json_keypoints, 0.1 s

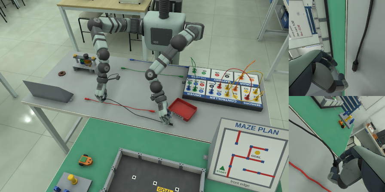R 609 -245 63, 0 0 -100, 100 -7 0, 2, tips 15 28 90, 15 48 91, 6 38 53, -8 36 47. L 647 173 48, 4 70 -72, -100 6 0, 14, tips 15 -21 90, 14 -58 91, 5 -36 62, -8 -34 55. Base. Camera 1284 257 925, -65 -23 -73, -28 96 -5
{"right": {"points": [608.7, -244.9, 182.8, 597.8, -244.3, 62.8, 620.2, -245.8, 62.9], "thumb": [15.2, 27.7, 90.0], "index": [15.4, 47.8, 91.1], "middle": [5.7, 37.6, 52.6], "ring": [-8.4, 35.9, 47.1]}, "left": {"points": [642.2, 89.2, 134.0, 630.0, 173.7, 48.0, 664.2, 171.7, 47.9], "thumb": [14.6, -20.6, 90.2], "index": [14.3, -58.4, 91.3], "middle": [5.3, -36.5, 62.3], "ring": [-8.5, -34.0, 55.1]}, "base": [0.0, 0.0, 0.000]}

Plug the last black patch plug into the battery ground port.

{"right": {"points": [608.6, -244.9, 182.9, 598.8, -244.5, 62.9, 618.9, -245.8, 63.0], "thumb": [15.7, 34.5, 87.3], "index": [16.4, 41.9, 88.0], "middle": [5.7, 37.6, 52.5]}, "left": {"points": [642.0, 89.7, 132.7, 629.7, 174.2, 46.6, 664.2, 172.0, 46.5], "thumb": [15.1, -19.9, 90.5], "index": [13.8, -58.9, 91.2], "middle": [5.3, -36.5, 62.4], "ring": [-8.4, -34.0, 55.2]}}
